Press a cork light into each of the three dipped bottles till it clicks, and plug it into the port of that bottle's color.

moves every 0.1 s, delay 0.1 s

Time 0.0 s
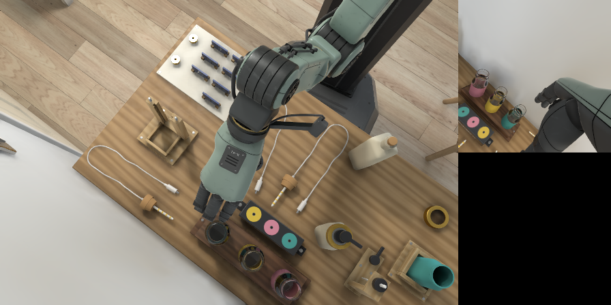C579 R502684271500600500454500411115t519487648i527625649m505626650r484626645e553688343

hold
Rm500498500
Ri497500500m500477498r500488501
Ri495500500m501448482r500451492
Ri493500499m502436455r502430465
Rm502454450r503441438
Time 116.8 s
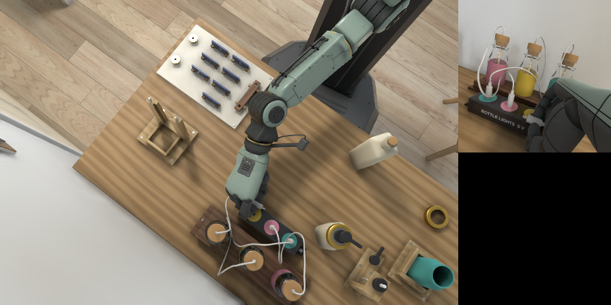C579 R515750264521584450443469424000t523542628i525569630m508553580r487550571e581697372

R500503500490494485500
R501504500490494485500m500501498
R501503500492495488500
R501503500496497494500
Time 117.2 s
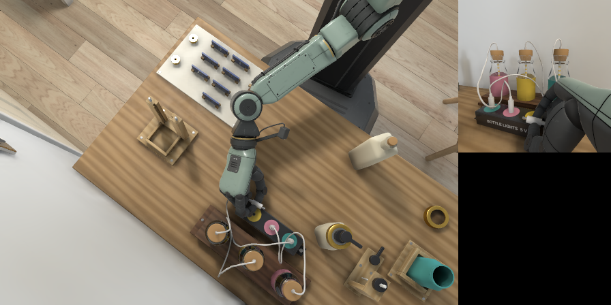C579 R516750264541570441443469424001t523542628i524569630m508554578r487551570e574697367

R501502500499499498500
hold
hold
Rt500506498i501494498m500499501
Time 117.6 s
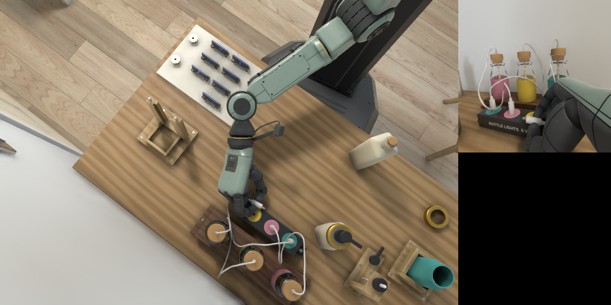C579 R516750264542568440443469424001t523542628i524569630m508554578r487551570e573697367

Rt501515493i503487493m500499502r500500501
Rt503524486i505479486
R501500499t504527483i505475483m500501499r500500499
R501497499499498503500t504526484m500501498
R501494500498496506500t504524486i505477485m500501497r500501498
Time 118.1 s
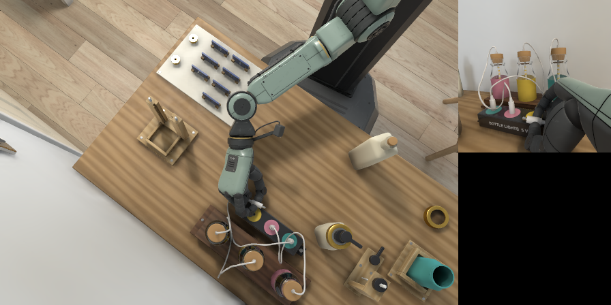C579 R516750263542569441444469424000t522543627i525568630m508554578r486551570e574697367

R500492500498495510500t503521489i504480488m500501497r500501497
R500492501497493513500t502517491i503483491m500501497
R501493501497492514500t502513494i502487493m500501497r500501497
R500494499497492515500i502487493m500500499r500501499
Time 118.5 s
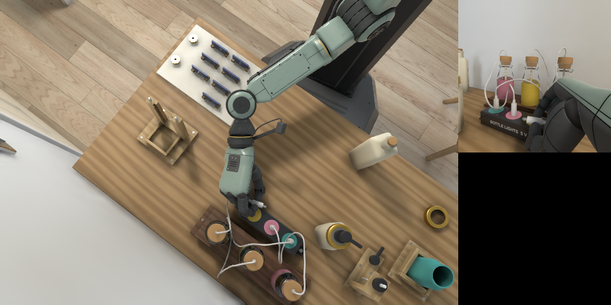C579 R516747264536572441455459421000t521543628i525568630m508555575r486552567e574697367

R501496498496491516500
R502497498496491517500
R503498498497492517500t503514493i503486492m500499501r500499501
R503497498497492516500
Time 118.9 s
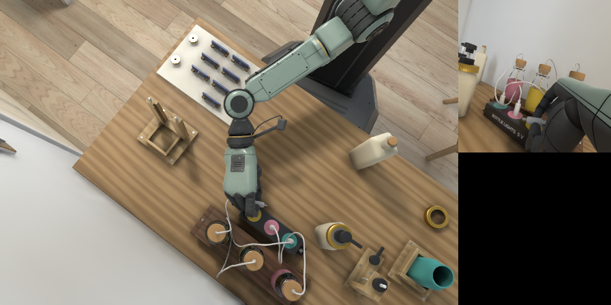C579 R516745263525577442477446419000t521543628i524568630m508555574r486553566e573697367

R502497498496492516500t503513494i502487493
R501496498496492516500m500500501
R501496499497492516500t503514493i501486492
R500496499497493517500t502513494i501487493
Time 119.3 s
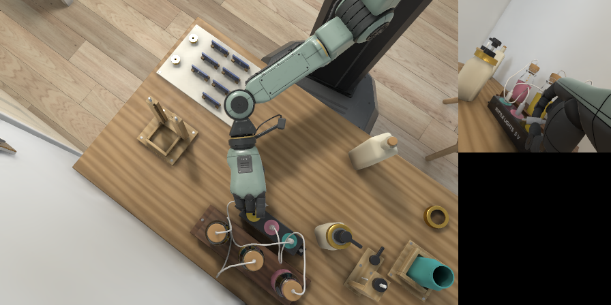C579 R516744262510579440505439421000t521543628i526568631m508554575r486552567e573697367

R501496499497493517500t503514493i499486492
R501495499497492516500t504517491i497485490
R500495499497492516500t504513494i501487493
R499496499497492517500t503513494
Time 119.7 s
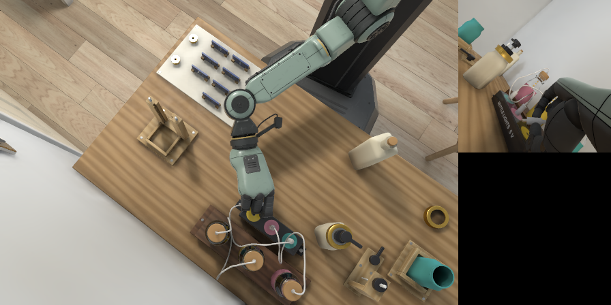C579 R516742262498578437527440425000t521543628i525568631m508554576r486552567e573697367

R500496499497492517500t504516492i503484491
R500495499497492516500t504519490i502482488
R499496499498492516500t503515493i502485491m500500499
R498496498498492516500t503513494i503487493
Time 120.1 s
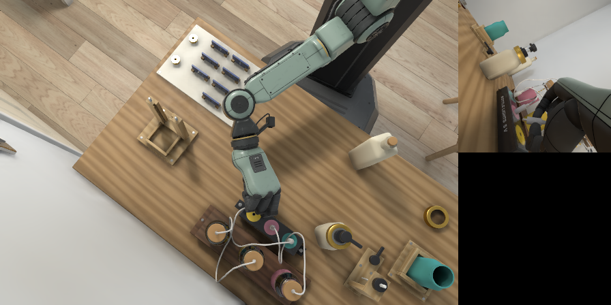C579 R515740261486573433551447432000t521543628i524568631m508554576r486552567e573697366

R499497497497492516500
R499497497497492516500t503515493i502485491m500500501
R499498496497491517500t504517491i501483489
R499499496498491517500t503513494i499487492
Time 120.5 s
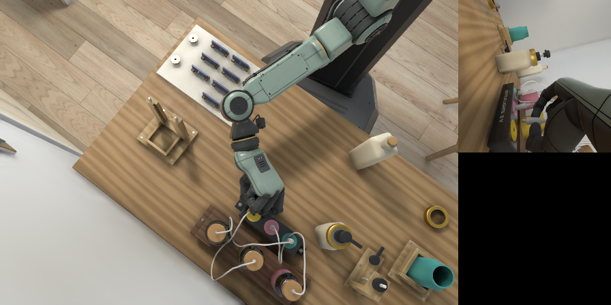C579 R514738260477565428571460442000t521543628i529568631m508554575r486552567e572697366

R499502495498492516500t504515493i498485491
R500504495498491515500t504513494i500487492
R500505495498491514500
R500506496498492513500
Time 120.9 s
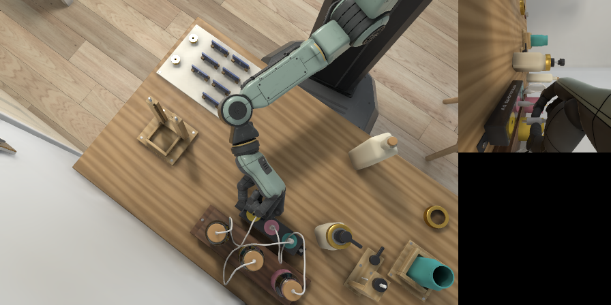C579 R514739257472555421587481455000t520544628i529568631m508554576r486552567e569696363

R500506498498494510500
R500505499499496507500i497487493
hold
hold
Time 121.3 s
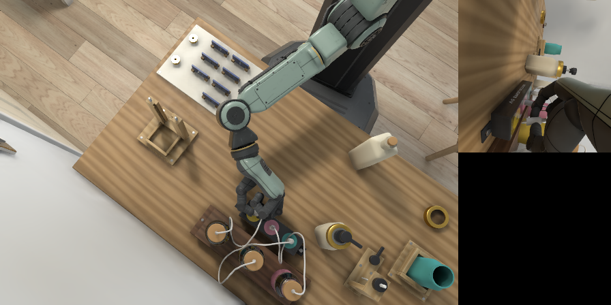C579 R514741256471549418593493463000t520543628i525568631m508554576r486552567e568696362

R500500500500500500500
hold
hold
hold
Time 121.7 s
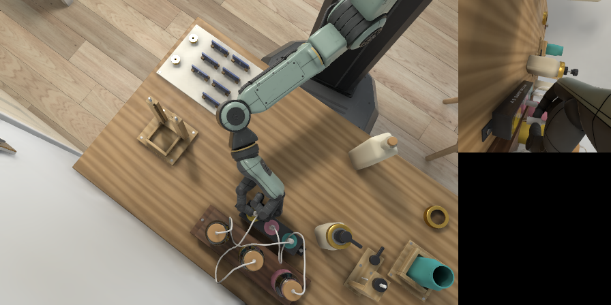C579 R514741256471549418593493463000t521543628i524568631m508554576r486552567e568696362

hold
hold
hold
R500501500500500497500
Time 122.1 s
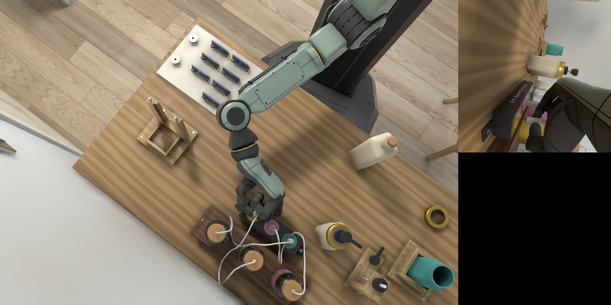C579 R514741256471549418593493463000t521543628i524568631m508554576r486552567e568696362

R499502500500500494500
R499503499500500492500
R499503499500500492500
R500504499
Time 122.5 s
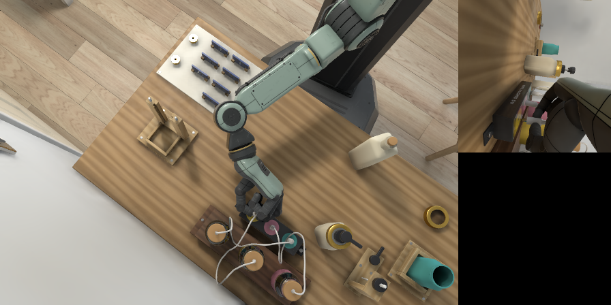C579 R513742256475551418592486463000t521543628i524568631m508554576r486552567e566695361

R500505500
R500504500
R500504500
R500505500499500500500
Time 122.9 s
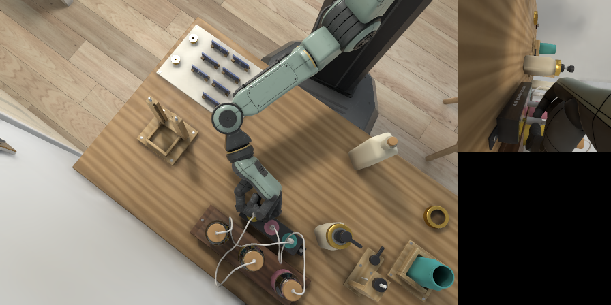C579 R513743256477552418591482463000t521543628i524568631m508554576r486552567e565695360

R500506500499499499500t503515493i503485491
R500507501498500498500t504518491i504483489
R500508501498500498500t505520489i504480487
R499509501498500497500t506522488i503478485
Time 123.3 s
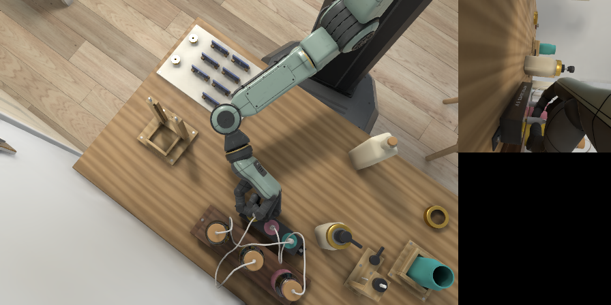C579 R513745256478550416591480464000t520544628i526568631m508554576r486552567e564695360

R499509500498500497500t507524486i506476483
R500509500499500497500t507526484i506474481
R500510500499500497500
R500507500500500500500
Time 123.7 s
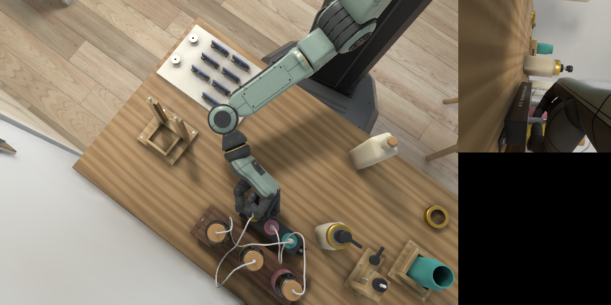C579 R513746256480548415590474465000t518545627i524568631m508554576r486552567e561694358

R501503501501500503500
R501500500501500504500
R501498500501500504500
hold
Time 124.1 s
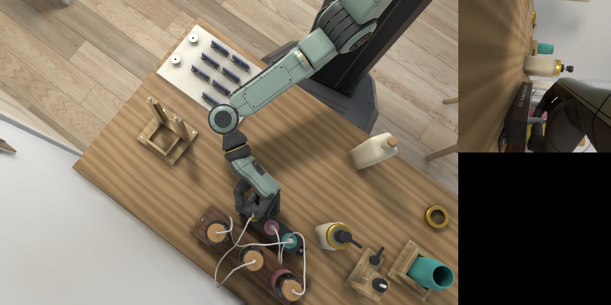C579 R513746256479549415591478464000t519545627i525568631m508554576r486552567e563695360

hold
Ri506474482r500500501
Rt505516495i503484492m500499503r500499503
Rt500494507i498507505m500499507r500497507
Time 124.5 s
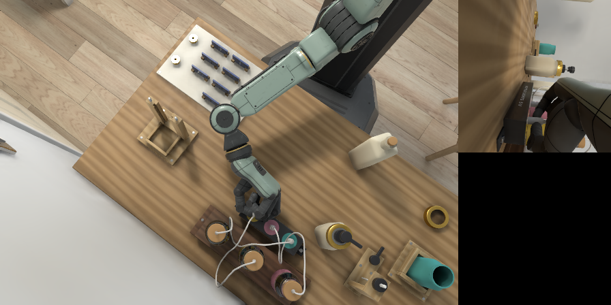C579 R513746256478548415591479464000t520545627i525568631m508554576r486552567e563695360

Rt499479510i496525508m500498510r500498507
Rt500472510i495529508m500499509r500499507
Rt500477505m500500507r500499507
Rt500489502i499507501
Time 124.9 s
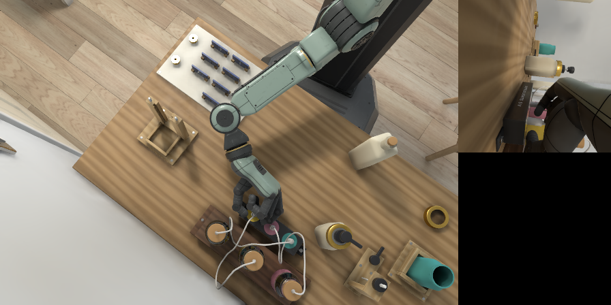C579 R513745256478548415591479464025t519526637i521589639m508552586r487549575e563695360

Rt501495500
Rt500498500
Rt501500500i500502500
Rt501501500i500503500
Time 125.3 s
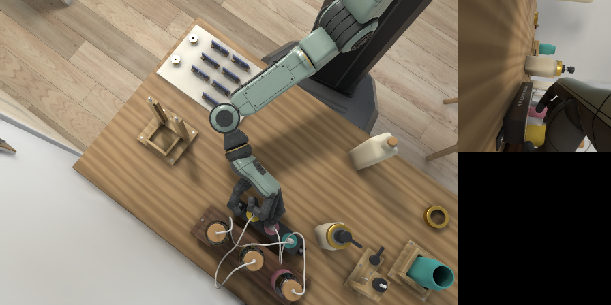C579 R513745256478548415591479464039t519515639i520595640m508552589r487548580e563695360

Rt501502500
R501500500
R503496505m499500500
R505490510
R507484517i499500500
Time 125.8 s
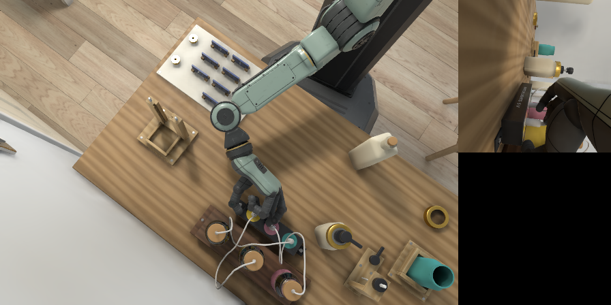C579 R514743258478548415591479464039t520517639i520597640m508552589r487548580e566695362

R508479522i500499500
R509477524
R510476524i500499500
R510476524i500499500
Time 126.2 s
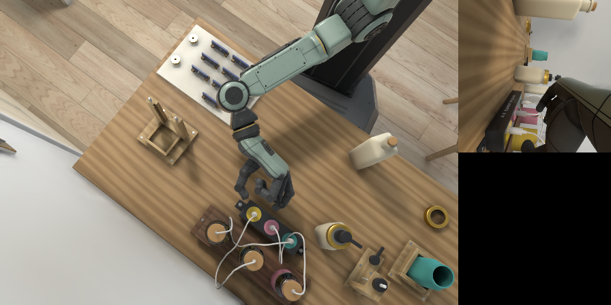C579 R518735267478549415591479464038t520517639i520597640m507552589r487548580e572697367

R509476524
R509476524
R509476524
R508479520
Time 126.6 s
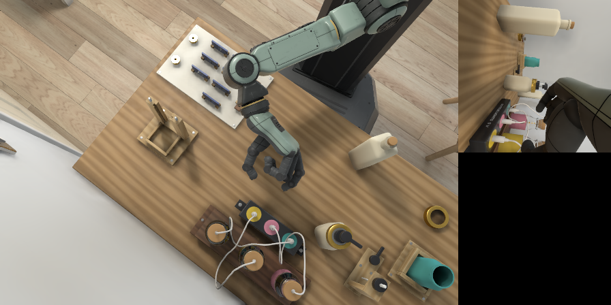C579 R522724278478549415591479464038t520517639i520596640m507552589r487548580e581697372

R507484515
R503491508
hold
hold
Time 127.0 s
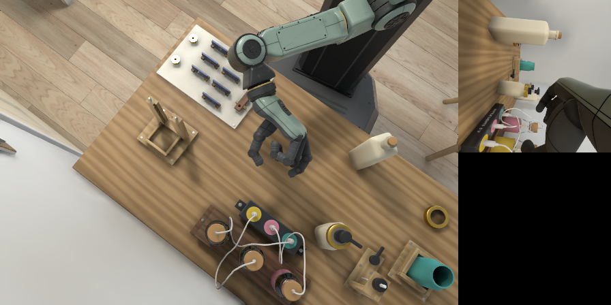C579 R525718284478549415591479464038t520517639i520596640m507552589r487548580e586697374

hold
R501500500
hold
hold
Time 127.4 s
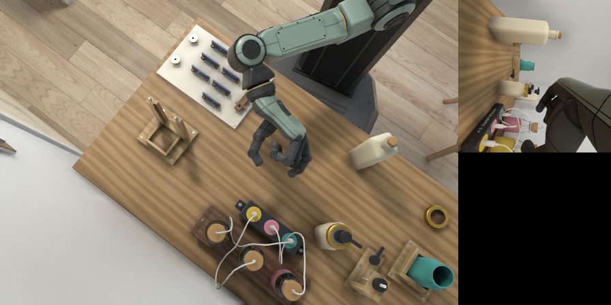C579 R525718284478548415591479464038t520517639i520596640m507552589r487548580e586697374

hold
hold
hold
hold
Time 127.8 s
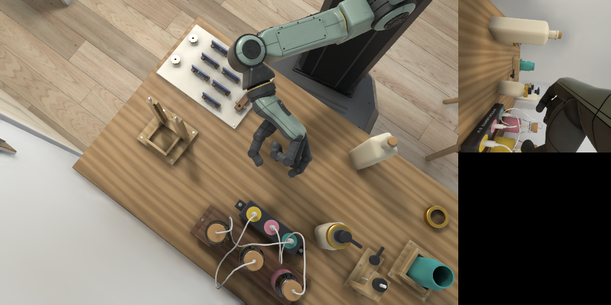C579 R525718283478548415591479464038t520517639i520596640m507552589r487548580e586697374

hold
hold
hold
hold
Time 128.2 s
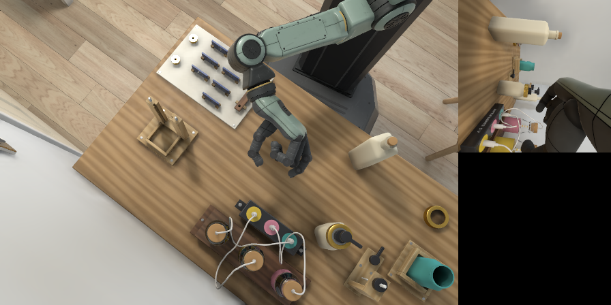C579 R525718284478548415591479464038t520517639i520596640m507552589r487548580e586697374

done
